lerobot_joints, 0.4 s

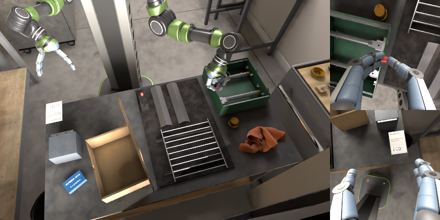R joints 5 -26 137 48 -97 71, 373 -142 219, 48 13 -87, 26 -97 0, 126, tips 0 -75 146, 12 74 147, -12 74 147. L joints 58 15 91 36 -112 65, 385 603 150, 12 19 -97, 43 -89 -13, 7, tips 0 12 145, 12 -10 146, -12 -13 147. Torso joints 734. Base. Camera 1009 386 982, -50 -2 -86, -5 100 0
{"right_j1.pos": 5.4, "right_j2.pos": -25.7, "right_j3.pos": 137.4, "right_j4.pos": 47.7, "right_j5.pos": -96.7, "right_j6.pos": 71.1, "right_grip.pos": 100, "right_thumb_x.pos": 0.0, "right_thumb_y.pos": -74.9, "right_thumb_z.pos": 145.6, "right_index_x.pos": 11.5, "right_index_y.pos": 73.7, "right_index_z.pos": 146.7, "right_middle_x.pos": -11.5, "right_middle_y.pos": 73.7, "right_middle_z.pos": 146.7, "left_j1.pos": 58.4, "left_j2.pos": 14.6, "left_j3.pos": 90.9, "left_j4.pos": 35.5, "left_j5.pos": -112.4, "left_j6.pos": 64.8, "left_grip.pos": 5, "left_thumb_x.pos": 0.0, "left_thumb_y.pos": 12.2, "left_thumb_z.pos": 144.5, "left_index_x.pos": 11.5, "left_index_y.pos": -9.8, "left_index_z.pos": 145.9, "left_middle_x.pos": -11.5, "left_middle_y.pos": -13.4, "left_middle_z.pos": 146.7, "t1.pos": 734.1, "forward.pos": 0.0, "left.pos": 0.0, "turn_left.pos": 0.0}

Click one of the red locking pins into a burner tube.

{"right_j1.pos": 5.4, "right_j2.pos": -25.7, "right_j3.pos": 137.4, "right_j4.pos": 47.8, "right_j5.pos": -96.8, "right_j6.pos": 71.1, "right_grip.pos": 100, "right_thumb_x.pos": 0.0, "right_thumb_y.pos": -74.8, "right_thumb_z.pos": 145.6, "right_index_x.pos": 11.5, "right_index_y.pos": 73.6, "right_index_z.pos": 146.8, "right_middle_x.pos": -11.5, "right_middle_y.pos": 73.6, "right_middle_z.pos": 146.8, "left_j1.pos": 55.1, "left_j2.pos": 12.3, "left_j3.pos": 86.7, "left_j4.pos": 35.3, "left_j5.pos": -115.3, "left_j6.pos": 64.6, "left_grip.pos": 0, "left_thumb_x.pos": 0.0, "left_thumb_y.pos": 9.0, "left_thumb_z.pos": 143.4, "left_index_x.pos": 11.5, "left_index_y.pos": -10.4, "left_index_z.pos": 146.3, "left_middle_x.pos": -11.5, "left_middle_y.pos": -6.3, "left_middle_z.pos": 144.3, "t1.pos": 734.1, "forward.pos": 0.0, "left.pos": -0.1, "turn_left.pos": 0.0}
